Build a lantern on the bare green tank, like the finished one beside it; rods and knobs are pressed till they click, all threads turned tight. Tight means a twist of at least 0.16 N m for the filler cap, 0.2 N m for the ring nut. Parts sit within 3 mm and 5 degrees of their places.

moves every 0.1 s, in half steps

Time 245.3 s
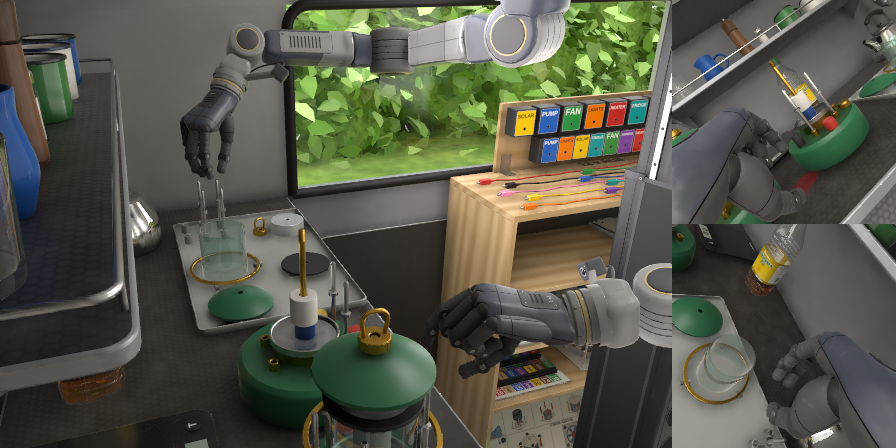C523 R446579507496600493447492415024t515527624i524566625m506566625r490540566l479539560e531535561 L533599395436577507576564492029t515484624i515423625m506456574r490460566l479461559e658567362

R457536564502496501500e475512473
R468534551502498501500e477512474
R476530537e481508478
R486526526
R494514513
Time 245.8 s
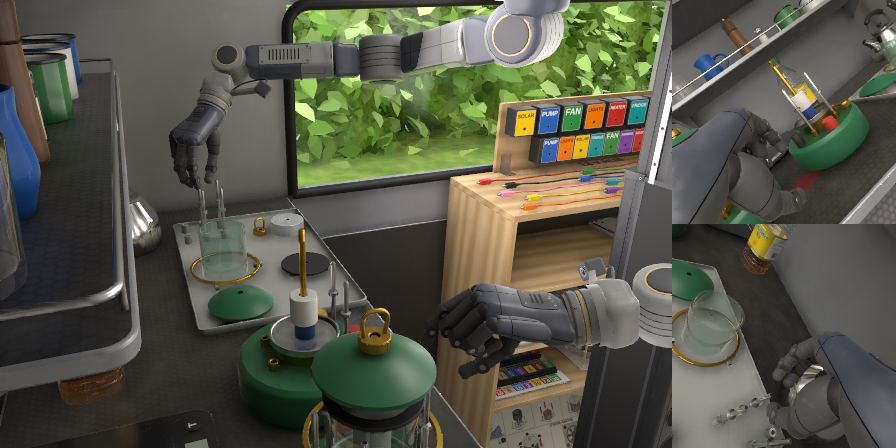C523 R436589520496600493449492414024t515527624i524566625m506566625r490540566l479539560e525538555 L533599395436577507576564492029t515484624i515423625m506456574r490460566l479461559e658567362

hold
hold
hold
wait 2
R503496497
hold
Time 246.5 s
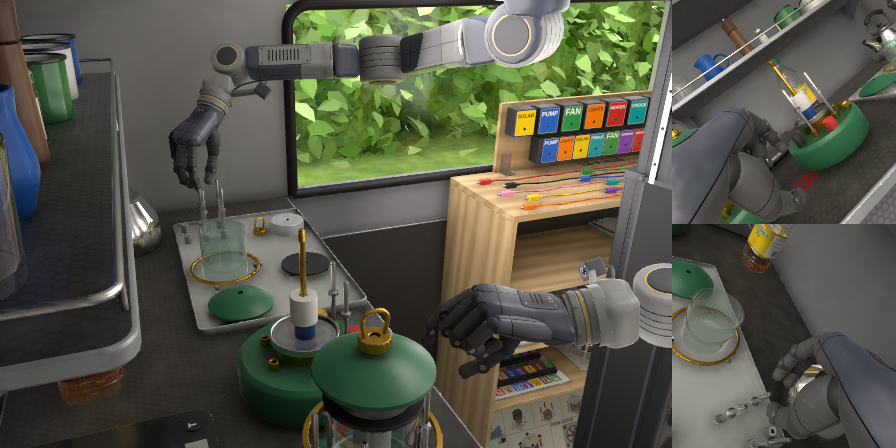C523 R436589520496600494449493414024t515527624i524566625m506566625r490540566l479539560e525538555 L533599395436577507576564492029t515484624i515423625m506456574r490460566l479461559e658567362

hold
hold
R504532500500498500500
R506564501
R504564500
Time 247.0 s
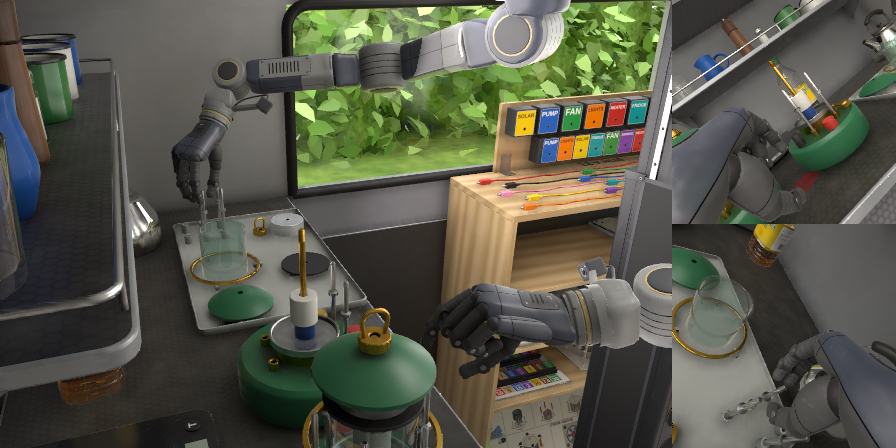C523 R437598520496600494450493414024t515527624i524566625m506566625r490540566l479539560e525542553 L533599395436577507576564492029t515484624i515423625m506456574r490460566l479461559e658567362

R503546499
R502528501
R504514502
hold
R503500499
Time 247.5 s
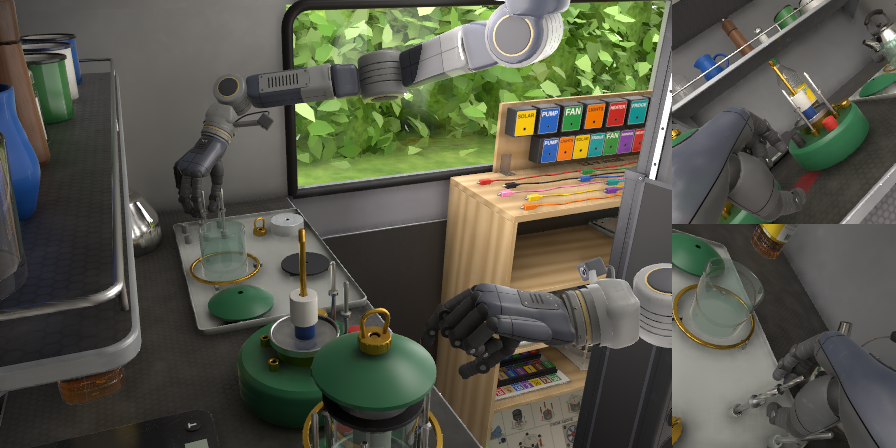C523 R437604521496600494450493414024t515527624i524566625m506566625r490540566l479539560e525546551 L533599395436577507576564492029t515484624i515423625m506456574r490460566l479461559e658567362

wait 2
Rt500503500i500496500m500496500
Rt500504500i500495500m500495500
Rt500504500i500495500m500495500
Rt500504500i500494500m500495500
Rt500504500i500494500m500495500
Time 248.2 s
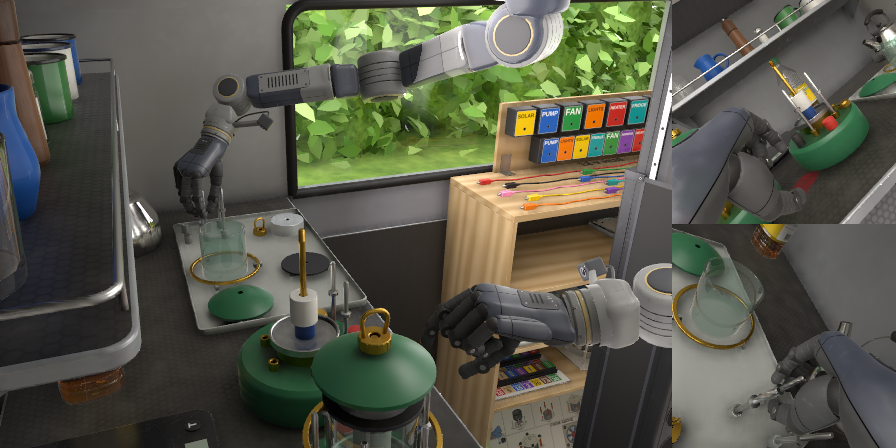C523 R437604521496600494450493414013t515532624i524560626m506560625r490540566l479539560e525546551 L533599395436577507576564492029t515484624i515423625m506456574r490460566l479461559e658567362

Rt500504500i500494500m500495500
Rt500504500i500494500m500495500
Rt500499500i500497500m500495500
Rt500502499i499497499m500499499
Rt501509497i499496498m500498498r500500499l500500499
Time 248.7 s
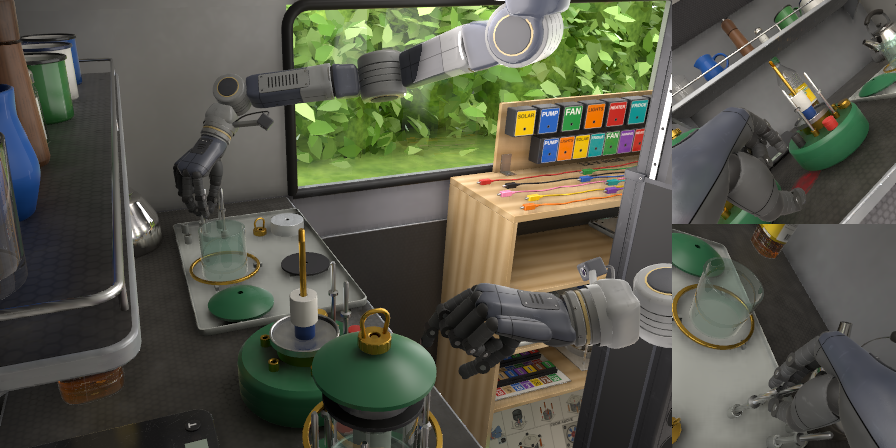C523 R437604520496600494450493414007t515533625i524555626m506554626r490540566l479539560e525546551 L533599395436577507576564492029t515484624i515423625m506456574r490460566l479461559e658567362

Rt502515495i498494497m500496497r500500497l500500497
Rt502516495i498493497m500494497l501500497
Rt502514496r500500497
Rr500500497l501501498
Rl500500498
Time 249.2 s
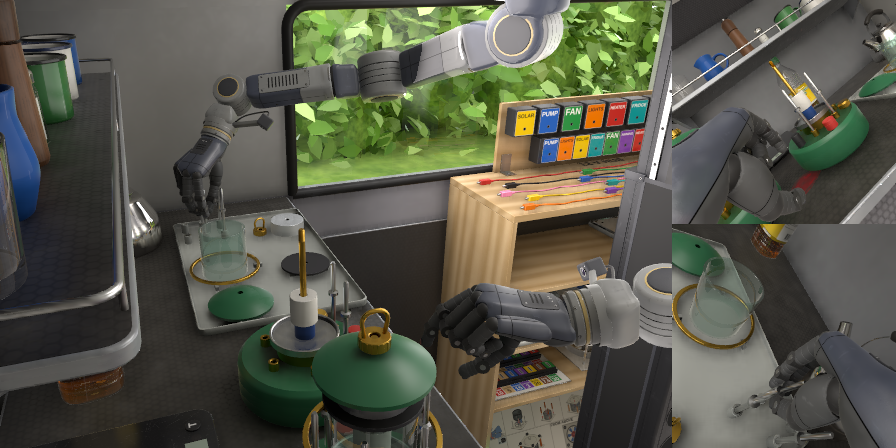C523 R437604521496600494450493414004t515536624i524555626m507555625r490540561l479540556e525546551 L533599395436577507576564492029t515484624i515423625m506456574r490460566l479461559e658567362

Rt501513496r500500497l500500498
Rl500500498
R503496499r500501497l500501498
R503490499
R503482499l500501498
R503476499r499501499e501484507
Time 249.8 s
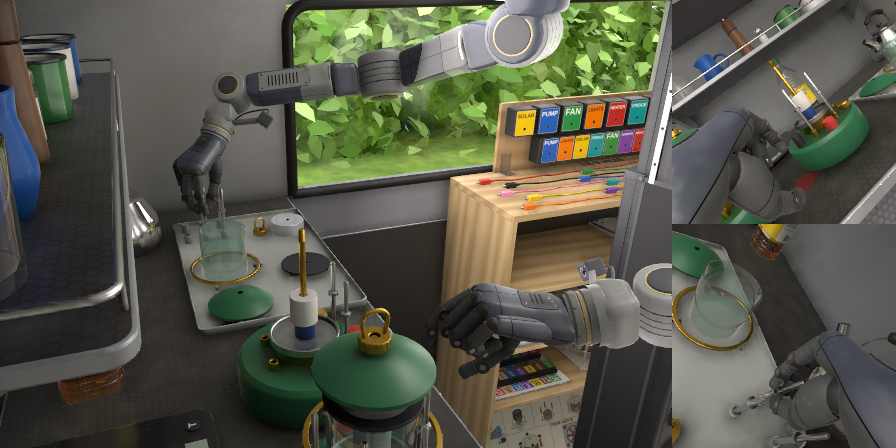C523 R437602520496600494450493414004t515536624i524555625m507555625r490541557l479541552e525545552 L533599395436577507576564492029t515484624i515423625m506456574r490460566l479461559e658567362

R504474500
R504482500
R503492499r500501499l500501499
hold
hold
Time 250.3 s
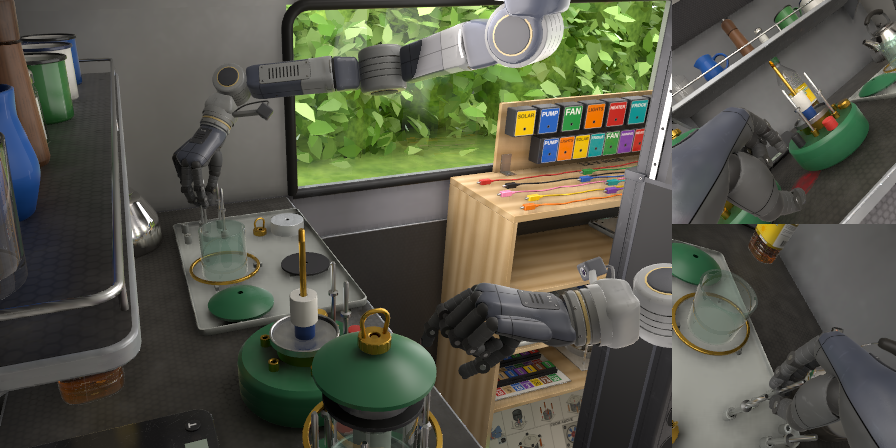C523 R437599520496600494450493414004t515536624i524555625m507555625r490542556l478542551e525543553 L533599395436577507576564492029t515484624i515423625m506456574r490460566l479461559e658567362

R504470482499502502500
R505438460499506502500
R511414443500516500500e509462524
R514404432500528500500e511446529
R520402423500536500500
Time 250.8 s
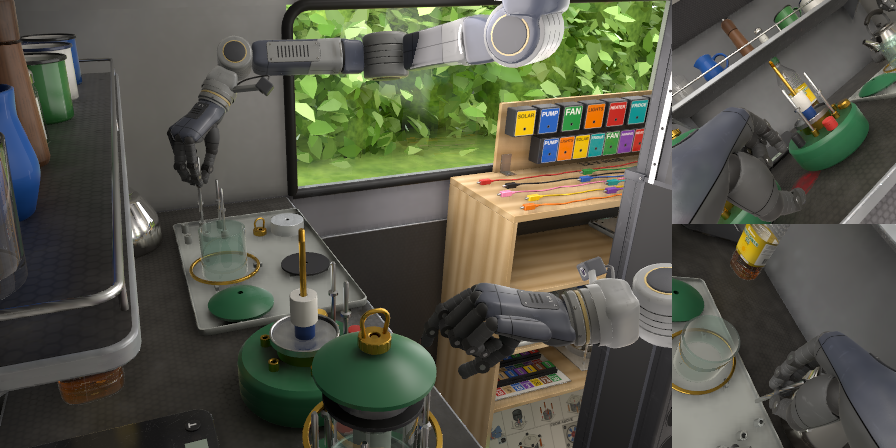C523 R438582509495600494440492421004t515536624i524555625m507555625r490542556l478542551e528535558 L533599395436577507576564492029t515484624i515423625m506456574r490460566l479461559e658567362

R524404419500540500500
R526408415498542499500
R530414410498542499500
R536420407498540499500e479406473
R541424406498540499500e473420459
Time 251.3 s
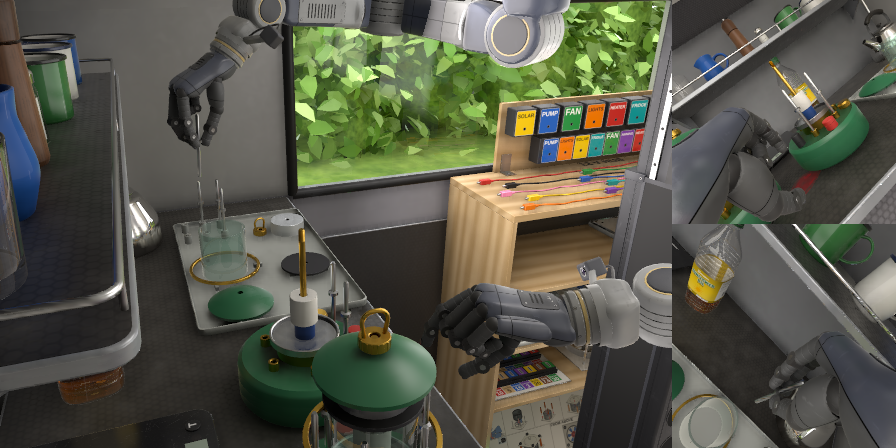C523 R446557485493600497414492449004t515536624i524555625m507555625r490542556l478542551e526512558 L533599395436577507576564492029t515484624i515423625m506456574r490460566l479461559e658567362

R544430404498542499500e461462447
R546436400498544499500e443504428
R548442399500544500500e436514409
R553450399500542500500e440502391
R558456397498542499500e452478379
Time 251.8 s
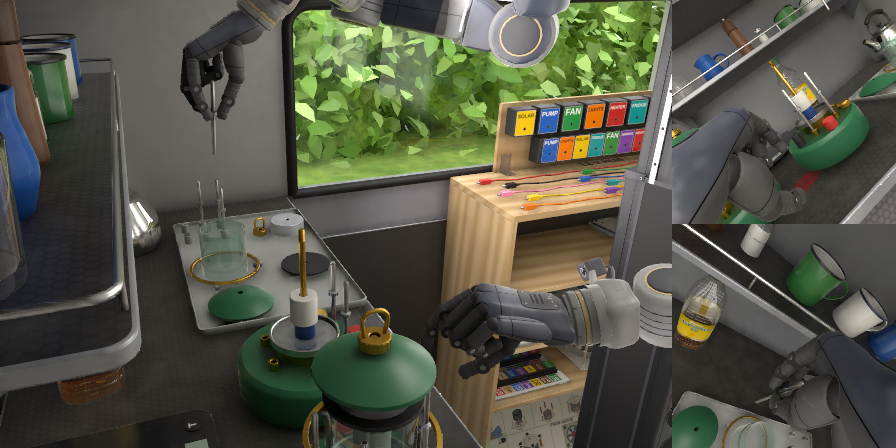C523 R459541458492600499401492487004t515536624i524555625m507555625r490542556l478542551e512508536 L533600395436577507576564492029t515484624i515423625m506456574r490460566l479461559e658567362

R562462394498542499500e468454369
R564472395500542500500e481454359
R565480396500542500500e494466354
R566490394500540500500e507480349
R568500395500540500500e520496346
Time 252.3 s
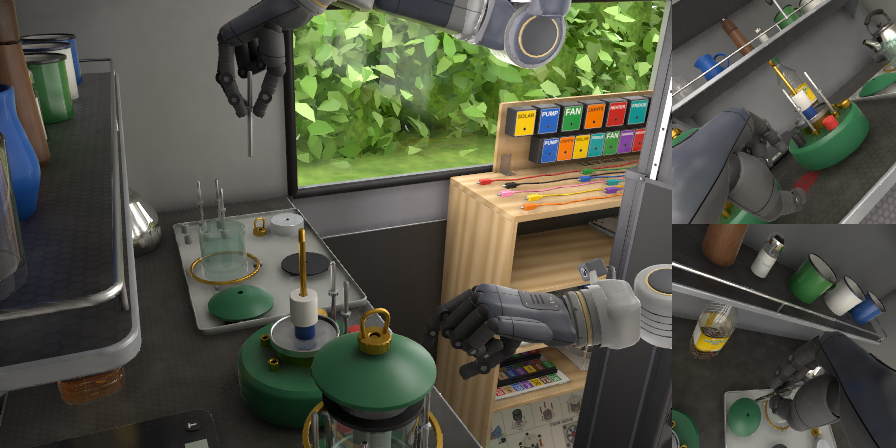C523 R474534431492600502403492523004t515536624i524555625m507555625r490542556l478542551e508499498 L533599395436577507576564492029t515484624i515423625m506456574r490460566l479461559e658567362

R569514397500540500500e533508350
R569532402500540500500e552502359
R565550411500540500500e565498372
R560566422500538500500e570516387
R543590445497528501500e549542417
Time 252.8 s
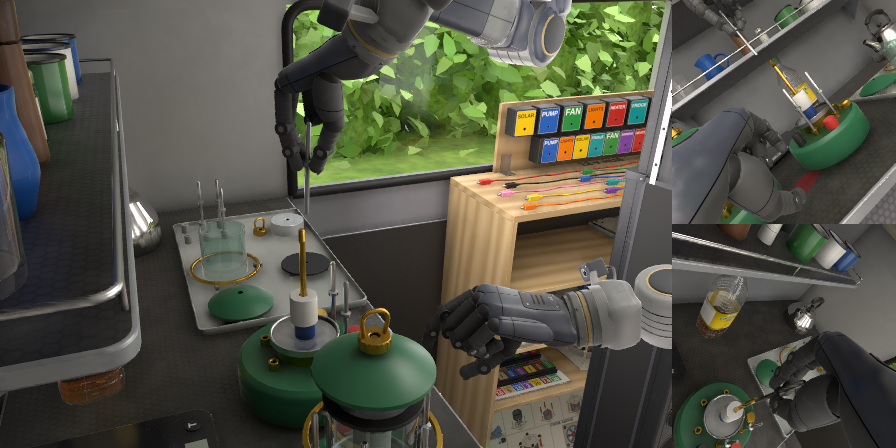C523 R493543404494600506419492559004t515536624i524555625m507555625r490542556l478542551e523500460 L533599394436577507576564492029t515484624i515423625m506456574r490460566l479461559e658567362

R525610470497516501500e523562449
R509616491498508499500e506564472
R502612501e500558487
R500598504
R503580503
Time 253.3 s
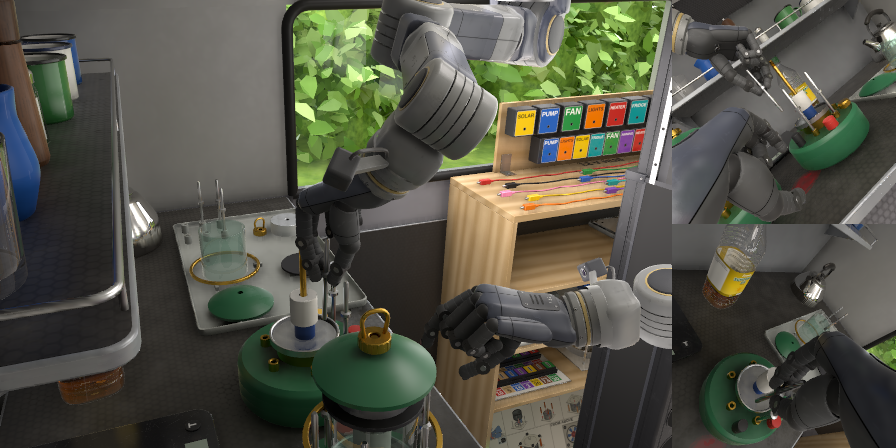C523 R497576398494600506427492568004t515536624i524555625m507555625r490542556l478542551e526516453 L533600395436577507576564492029t515484624i515423625m506456574r490460566l479461559e658567362

R503562503
R503544503
R501522503
hold
hold
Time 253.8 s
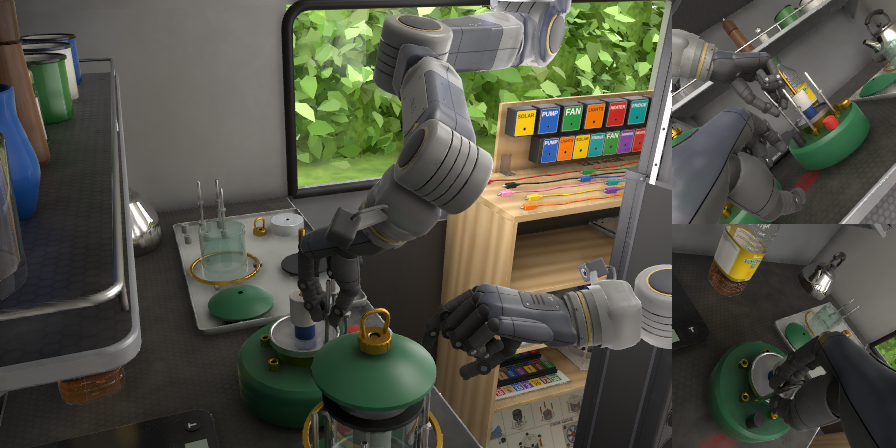C523 R497586398494600505427492568004t515536624i524555625m507555625r490542556l478542551e526523453 L533599394436577507576564492029t515484624i515423625m506456574r490460566l479461559e658567362

R501498503
hold
R499498502500502500500
R486500496495512496500
R477500492491520491500
R482502496494514495500
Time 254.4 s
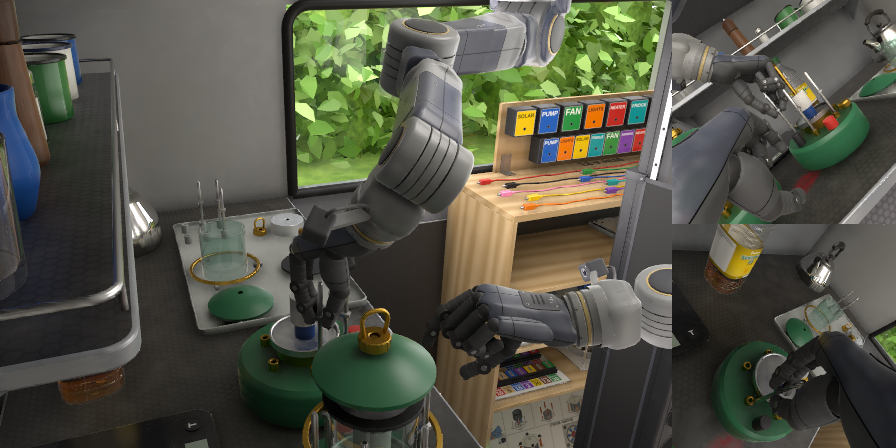C523 R495587396498600503433497574004t515536624i524555625m507555625r490542556l478542551e529524450 L533599394436577507576564492029t515484624i515423625m506456574r490460566l479461559e658567362

hold
hold
hold
hold
hold
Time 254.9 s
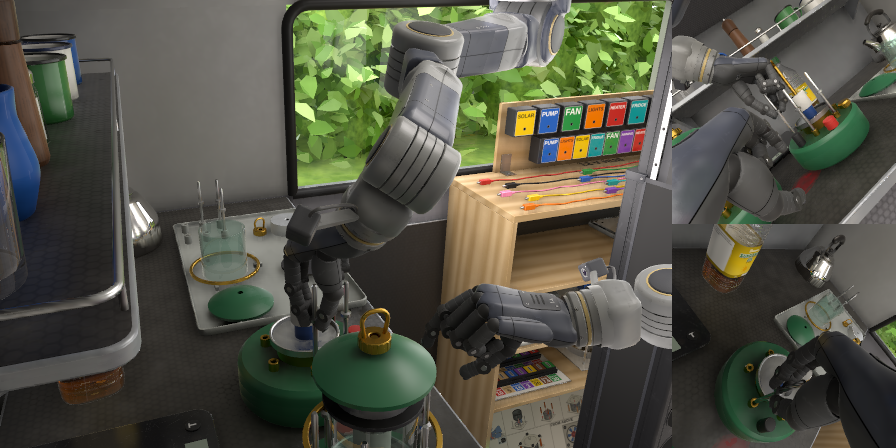C523 R494587396498600502434497575004t515536624i524555625m507555625r490542556l478542551e529524450 L533599394436577507576564492029t515484624i515423625m506456574r490460566l479461559e658567362

R499500506
hold
Ri499494498r500501500
R502498505
hold
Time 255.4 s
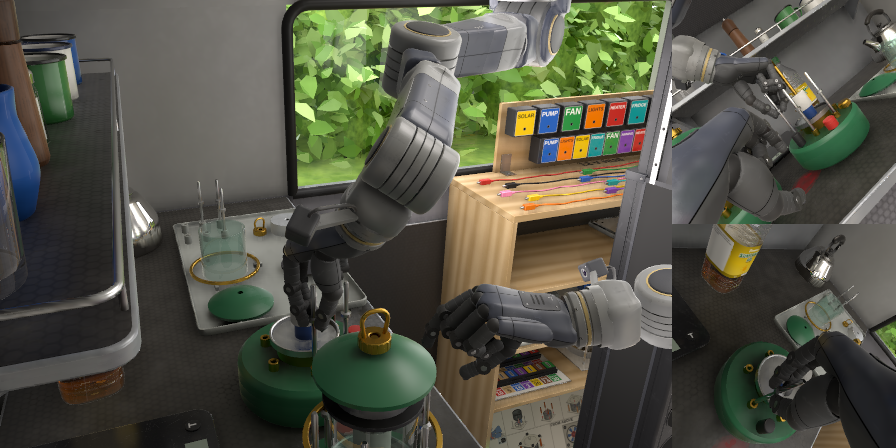C523 R494587396498600502434497575004t515536624i524555626m507555625r490543556l478542551e529524450 L533599394436577507576564492029t515484624i515423625m506456574r490460566l479461559e658567362

hold
hold
R504500502
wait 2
R501500503
R501502503
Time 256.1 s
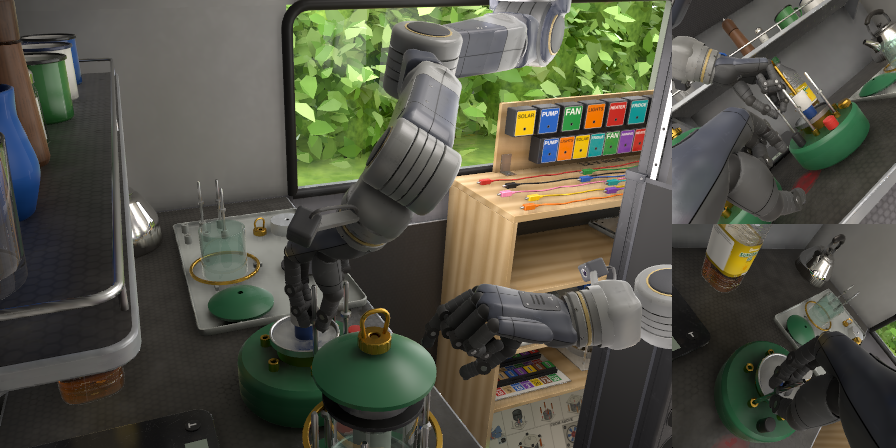C523 R494587396498600502434497575004t515536624i525555626m507555625r490543556l478542551e529524450 L533599394436577507576564492029t515484624i515423625m506456574r490460566l479461559e658567362

R503502503
R503502503
R500504504
R501504503
R501504503
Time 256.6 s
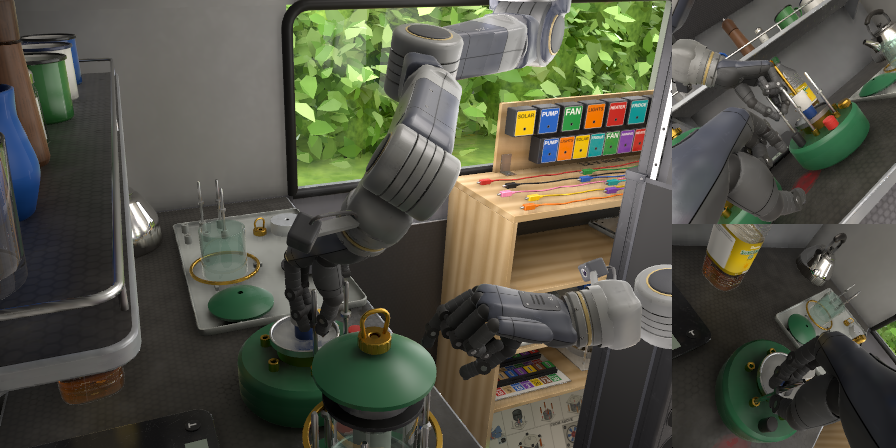C523 R494589396498600502434497575004t515536624i525555626m507555625r490543556l478542551e529525450 L533599394436577507576564492029t515484624i515423625m506456574r490460566l479461559e658567362

R501504503
hold
R503500503
hold
hold
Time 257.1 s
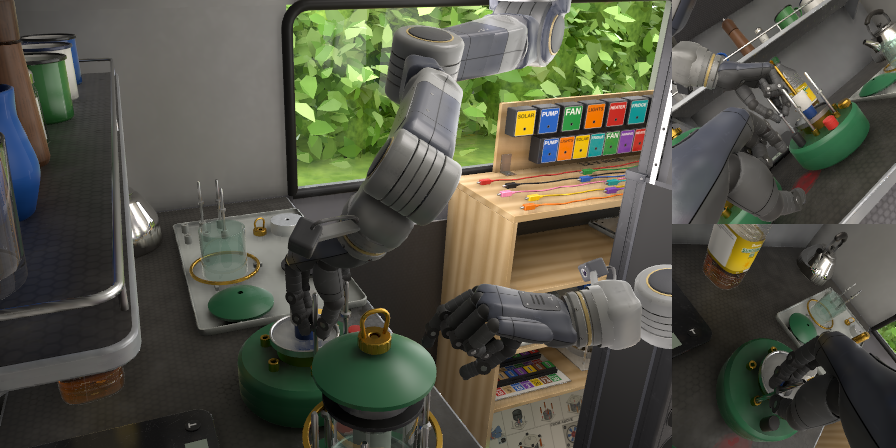C523 R494590396498600502434497575004t515536624i525555626m507555625r490543556l478542551e530526450 L533599394436577507576564492029t515484624i515423625m506456574r490460566l479461559e658567362

R500500504t501511496i498494498m499495498
R500500504500498500500t501505499i499498499m500498499
Rt500499500i500501500m500501500
R501496503498502499500t500498500i500502500m500502500
R501484503t500497500i500503500m500503500
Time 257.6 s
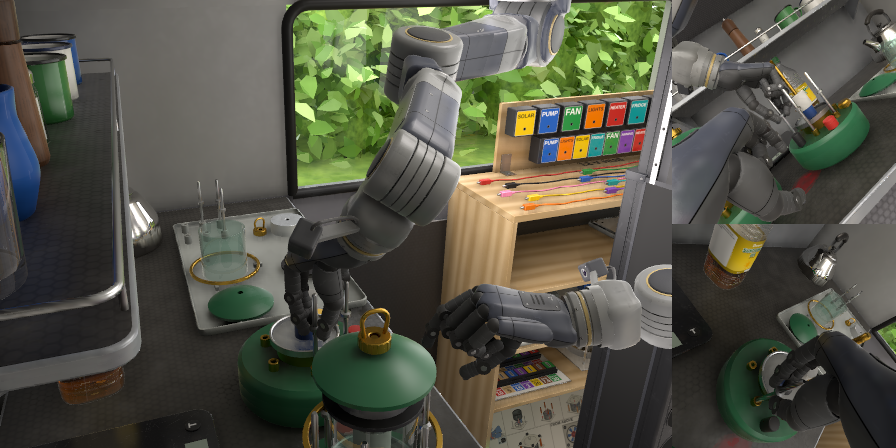C523 R494590396499600502434498575007t515534624i525557626m506557625r490543556l478542551e529526450 L533599394436577507576564492029t515484624i515423625m506456574r490460566l479461559e658567362

R503470503t500496500i500504500m500504500
R502456505502500501500t500492500i500510500m500509500r500498503l500498503e502474496
R503450503504500502500t500495500i500508500r500499503l500499503e508470493 Le498500499
R509452500503500503500i499505500r500498506l501498506
R516462499505500504500r500500504l501500504
